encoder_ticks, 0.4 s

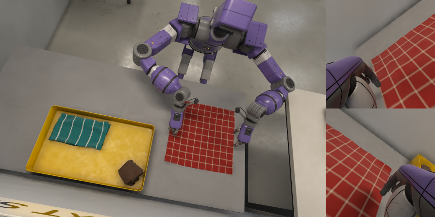R joints 127 40 -94 102 57 -70 67, 612 -113 854, 0 0 -100, 100 2 0, 40, tips 15 9 124, 15 84 125, 6 43 75, -10 40 67. L joints 103 55 -63 105 53 -77 48, 602 237 854, 0 1 -100, -100 -3 0, 40, tips 15 -9 124, 15 -84 126, 7 -43 74, -10 -41 66. Torso joints 291. Base. Camera 939 -240 1882, -38 4 -93, -20 97 12
3490,2500,982,3203,2701,1246,2811,40,15,9,124,15,84,125,6,43,75,-10,40,67,3220,2668,1337,3238,2649,1171,2593,40,15,-9,124,15,-84,126,7,-43,74,-10,-41,66,291,0,0,2048

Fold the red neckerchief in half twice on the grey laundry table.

3449,2495,951,3186,2661,1295,2827,40,15,9,124,15,84,125,6,43,75,-10,39,66,3168,2663,1321,3222,2610,1223,2605,40,15,-9,124,15,-85,126,7,-43,74,-10,-41,67,291,0,0,2048
